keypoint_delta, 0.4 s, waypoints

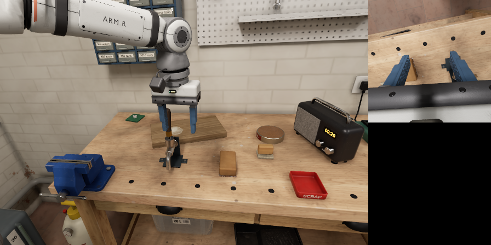R -31 280 491, 0 100 0, -97 0 26, 65. Camera 550, -3 48 88, 100 6 0

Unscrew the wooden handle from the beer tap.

R456479650477500487518499517
